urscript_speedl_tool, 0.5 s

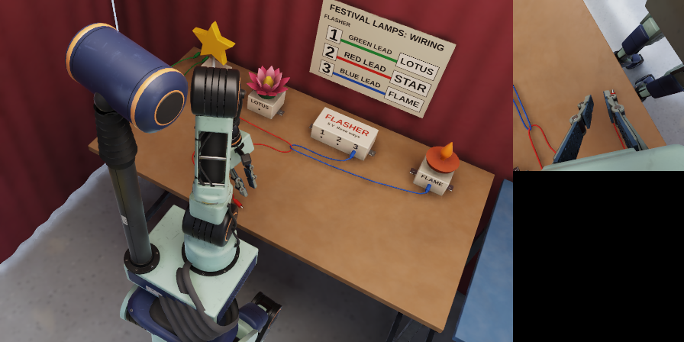R 54 1195 898, 30 95 -12, -68 12 -73, 27. Base. Camera 1273, 5 78 62, 100 -7 0

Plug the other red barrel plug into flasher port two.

speedl(in_tool([-0.051, 0.059, -0.018, -0.06, 0.07, 0.25]), a=5)
rq_move(206)
set_base([0.000, 0.000, 0.000])
